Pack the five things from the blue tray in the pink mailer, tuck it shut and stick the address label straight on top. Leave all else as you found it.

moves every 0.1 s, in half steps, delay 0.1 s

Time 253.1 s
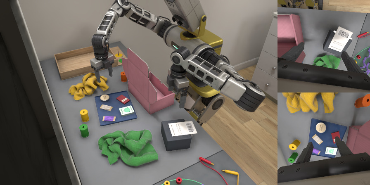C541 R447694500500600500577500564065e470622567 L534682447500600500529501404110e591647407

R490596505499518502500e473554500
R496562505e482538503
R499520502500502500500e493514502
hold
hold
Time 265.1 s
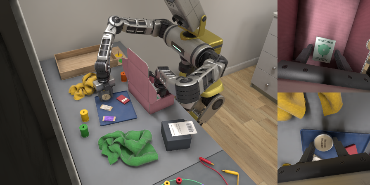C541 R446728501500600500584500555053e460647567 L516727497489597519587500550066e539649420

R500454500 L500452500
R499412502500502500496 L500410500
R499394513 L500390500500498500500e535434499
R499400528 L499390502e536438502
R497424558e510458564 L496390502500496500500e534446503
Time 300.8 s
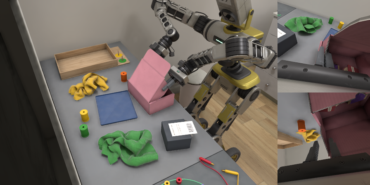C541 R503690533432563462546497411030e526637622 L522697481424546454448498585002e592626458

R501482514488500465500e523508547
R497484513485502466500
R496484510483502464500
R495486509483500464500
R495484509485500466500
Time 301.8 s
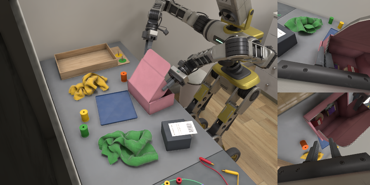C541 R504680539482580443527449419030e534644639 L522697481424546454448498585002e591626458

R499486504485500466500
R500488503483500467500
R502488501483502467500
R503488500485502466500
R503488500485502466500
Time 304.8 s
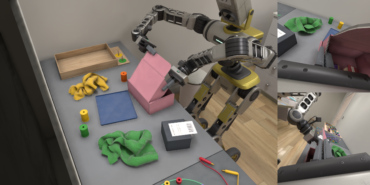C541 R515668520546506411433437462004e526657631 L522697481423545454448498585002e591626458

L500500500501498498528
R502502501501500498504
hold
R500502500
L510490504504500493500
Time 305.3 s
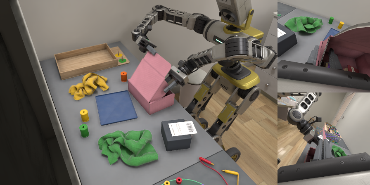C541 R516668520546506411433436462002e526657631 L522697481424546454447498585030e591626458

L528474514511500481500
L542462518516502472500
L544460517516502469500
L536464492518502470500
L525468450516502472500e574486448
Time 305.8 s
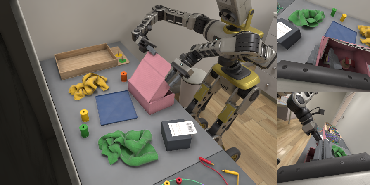C541 R516668520546506411433436462003e526657631 L530690485433563460448499585030e600619454

L511474417516502472500e574500442
L498478411515502471500
L473484424515502471500
L441496449515502473500
L418508479514502475500
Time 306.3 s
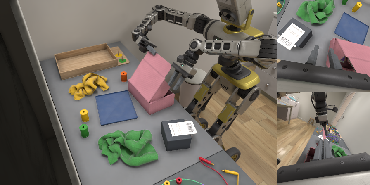C541 R516668520546506411433437462003e526657631 L531683466453584472449499586030e614620442

L410516506511502475500
L416520536510502479515
L429526560509502484500
L439530577507502485540
L446532583506500487540
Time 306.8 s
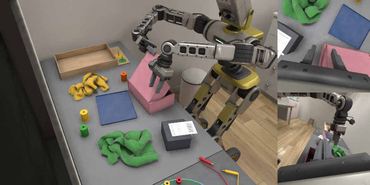C541 R516668520545506411433437462003e526657631 L509687470471594484450500587045e592630454

L452532583505500488535
L456530578506500490500
L475530563505500494500
L503530542503500497500
L517522520
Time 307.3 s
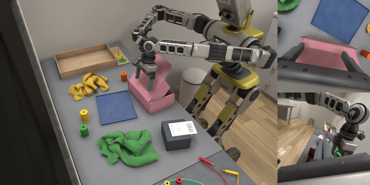C541 R516668520546506411433437462003e526657631 L497696491482598490451500587110e576641476

L510510506
hold
L503504503
hold
hold
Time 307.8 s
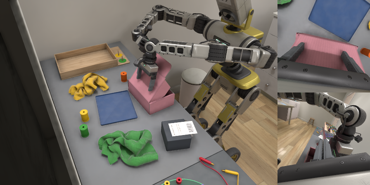C541 R516668520546506411433437461003e526657631 L499698494481598490450500587110e577640474

R500506500492500512500 L500504500
R503512503485500527500
R503516503481500531500 L498504499
R503516503481500531500
R503518503481500531500 L498504499
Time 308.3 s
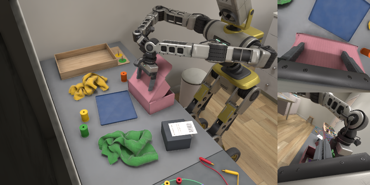C541 R517670521545505411443425467003e527658632 L499698494482598490450500587110e577641475

R502518501480500533500
R500518500481500534500e500510503 L500502500498500499500
R500518500481500534500e500506503 L500502500
R500520500480502533500
R500520500481502531500
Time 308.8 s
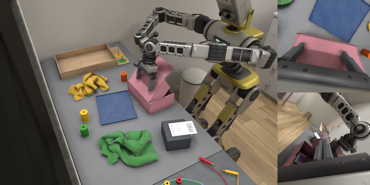C541 R519674522545503411468407481003e528661634 L499698493482598489450500586110e576641475

R497518497482502532500
R494518498481502534500
R494520498481502534500
R494520498482502532500 L502502501
R493518496482502532500
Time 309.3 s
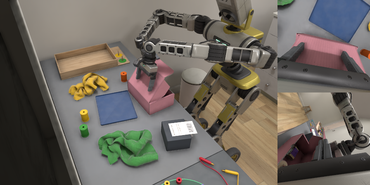C541 R519679522544500410496400498003e528665634 L498698493481598489450500586110e576641475

R491518495482502532500
R491518495482502532500
R490518494482502532500 L502504501
R488518492481502534500
R488516492481502534500 L502504501
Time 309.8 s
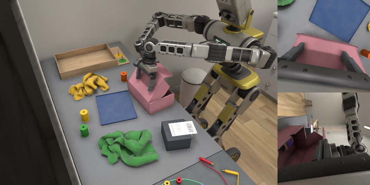C541 R518684521544498410525404514003e527669633 L498698493481598489450500586110e576641475

R488516492482502532500e492508485
R488514492484502528510
R491508495490502518508
R494502498496502507500
hold
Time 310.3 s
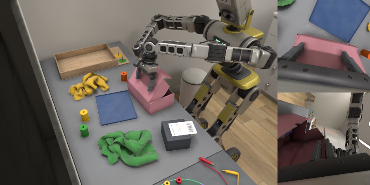C541 R516688520545496411547416528011e526672630 L498698493481598489450500586110e576641475

R497500497500502500504
R494506495498512490500
R491514492496522480507 L502502501
R491516492501524474500
R494514492505522473505
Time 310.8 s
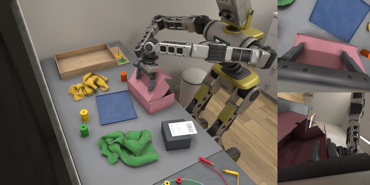C541 R515689519537491408544414526020e527674632 L498698493482598489450500586110e576641475

R492512493506522471500
R492512493508522470504
R492512493509522471500
R492510493512522471503
R492510493514524472500
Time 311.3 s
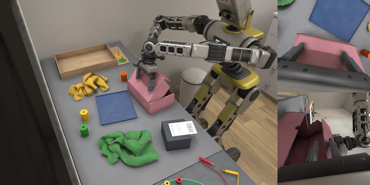C541 R514692518516489402523404514030e531676636 L498698493482598489450500586110e576641475

R492510493512524474503
R494510495512522474500 L502504501
R495510496515522473500
R497510497518520473500 L504504501
R501510498519518472500 L504504501
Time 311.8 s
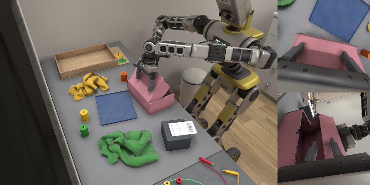C541 R513694517493500400500400500037e534678640 L498698493482598489449500586110e576641475

R503508500519514472503 L503504503
R506508502521512470500 L503506503
R506506502521510470500e500502500 L505506504
R507506504519508472500 L506506502
R505504504513504482500 L506506502
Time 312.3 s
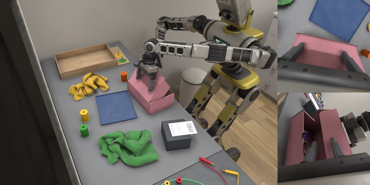C541 R514696517483521404473405484040e537680641 L499698493481598489449500586110e577641475

hold
hold
hold
R498504499508502488500 L503506500500500497500
R502508501517504475500 L503508500
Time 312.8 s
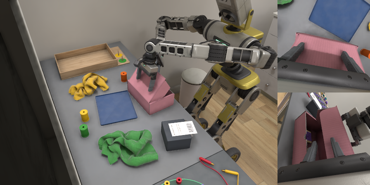C541 R515697518484528405465409479040e536679641 L499698493481598489449500586110e577641474

R506510502521504470500 L504510501
R509512505522504471500 L507512504501500498500
R510512506522504471500 L509514505
R513514506523504470500 L510514504
R513520506522504471500 L509516505
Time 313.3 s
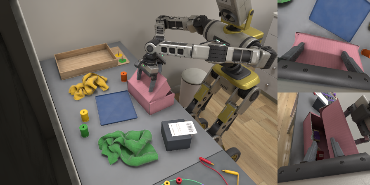C541 R518700519490547412443425466040e533677639 L500699494481598489449500586110e577641473

R513526506521504473500 L509518505
R515532507517504478500 L509520505
R518530510513502482500 L509520505e501496498
R522516517512502484500 L509522505e500496500
R523496522513502485500 L509526505e497506497
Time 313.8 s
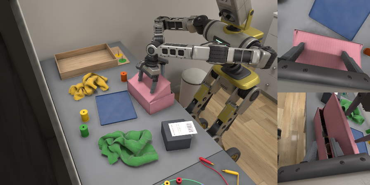C541 R522707522500563422427447457040e531678636 L502703495481598489449500586110e578640472

R506472527514502483500 L507530504
R488456529516502482500 L504530501
R471448530519502482500 L502528501
R465452528520502483500 L500526500
R478470516512502489500 L498518499
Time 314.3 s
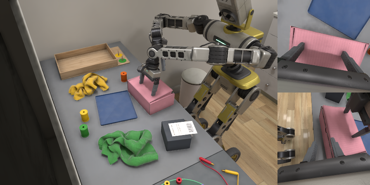C541 R522699529509573432419466452040e530673636 L503708496482598489449500586110e577642472

R492490503
hold
L498508499
hold
hold
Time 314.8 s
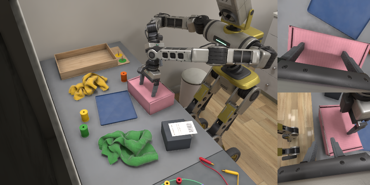C541 R519695531512576436417472451040e529672634 L503709496482598489449500586110e577643472

hold
R497502500
hold
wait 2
L508482488493512505500
L515458476488526511493
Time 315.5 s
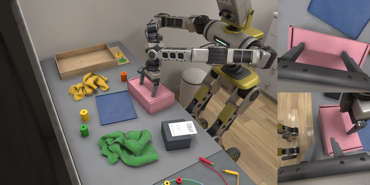C541 R519695531512576436417472451040e529672635 L503709496482598489449500586110e577643472

L526458461485532514500
R498498499501500498500 L535476454484532512493
R478494494505500494500 L539490449484532512500
R458490487508500491500 L539494449485532511493
R449488485508500488500 L540496448485532511500
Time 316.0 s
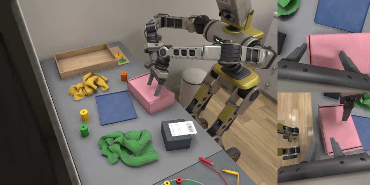C541 R517695531514577437417475451040e528672633 L511702486468593483474509596096e588632458

R449488485508500488510 L542496449485532511494
R451486486509500489500 L542494449485532511500
R451486486509500489520 L540494450485532511493
R449486485509500489500 L540496450485532511500e568494453
R449488485509500489520 L540496450485532511493e571498455
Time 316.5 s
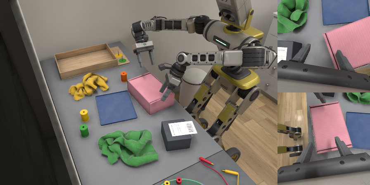C541 R504691527523579443415488449070e521672619 L522700472452586483503521598076e604628443

R449486485509500489500 L542496449487532512500e578502456
R454488486509500489500 L542496452487532512494e583524450
R472492492 L542494452484532512500e587548446
L542496452484532512493e590552454
R499500502500502500500 L541494453485532511500e597552462
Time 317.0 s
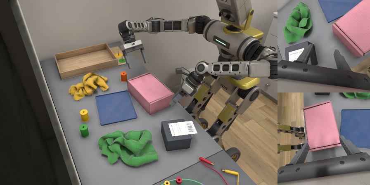C541 R492688523531581450415500448090e516668605 L533699458438578488529536589063e626633430

L542496452485532511493e595552473
L542496452485532511500e595554482
L542494452484532512493e594550492
L542494452484532512500
L543496453485532511488
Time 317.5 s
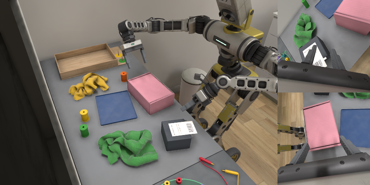C541 R492688524530581450414500449090e516668605 L545698445427569498548552571042e652647423

L542496454485534511500
L540498457484534512500
L533504465484534512500
L527510475484534512500
L522514484482532511500
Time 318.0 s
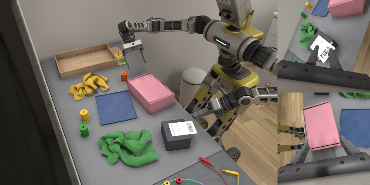C541 R492688524530581449414500449090e516668605 L556697433422561513559566546030e671657426

L518520492482532511500
L514524496484534512500
L511524499484534512500
L509526502484534512500
L507526504485532511500
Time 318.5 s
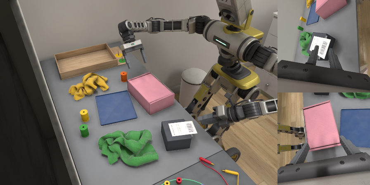C541 R492688524530581450414500449090e516668605 L561702431421555528560578517030e674660427

L506516502491520508500
L502504501
hold
hold
L484510497500494500500
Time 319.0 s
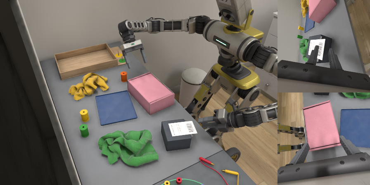C541 R492688524530581450414500449090e516668605 L562706431423552536557582502030e673661427

L467518495500488500500
L460522494500486500500
L464516493500486500496
L476498495
L487482497500496500496
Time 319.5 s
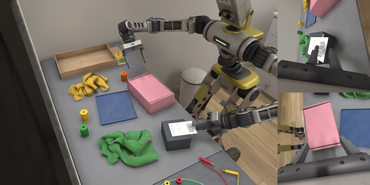C541 R492688524530581450414500449090e516668605 L554710430420552529557582508026e666659425

L494482498
L499492502500500500496
hold
L500500500500500500496
hold
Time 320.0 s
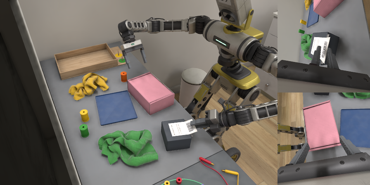C541 R492688524530581450414500449090e516668605 L552707430420552528556582509018e665659424

L500500500500500500496
hold
L500500500500500500497
hold
L500500500500500500497
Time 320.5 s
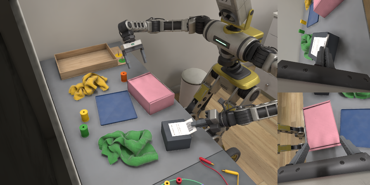C541 R492688524530581450414500449090e516668605 L552707430420552528556582509003e665659424

hold
hold
L493466499
L486432498
L483416498
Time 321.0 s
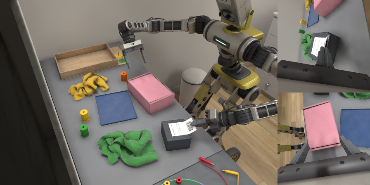C541 R492688524530581450414500449090e516668605 L552704430419552528556582509000e665658424

L482422503
L472440526500496500500
L463460555500492500500
L459482575498488499500
L456496584500486500500e453466496
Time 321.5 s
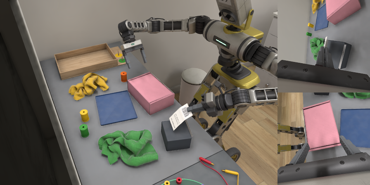C541 R492688524530581450414500449090e516668605 L545687435419553525556582510000e661652424

L459502584502488501500e446466498
L463504579502488501500e443478498
L463504579500488500500e433498498
L459502584501486498500e419508499
L455500585502484501500e405508505
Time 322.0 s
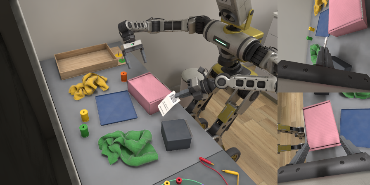C541 R492688524530581450414500449090e516668605 L534687458417553516555582515000e646646423

L454500587502484501500e399502513
L455502588502486501500e390500526
L457502590502486501500e389498536
L457502590500486500500e390494548
L457502590500486500500e393498556
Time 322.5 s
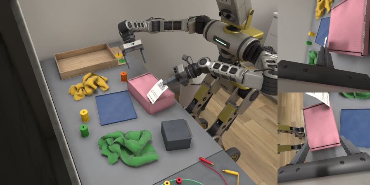C541 R492688524530581450414500449090e516668605 L522687482415553505552582524000e618646428

L457502590500486500500e397492570
L457504590500486500500e404486581
L469502566499490502500e434488564
L488502529
hold
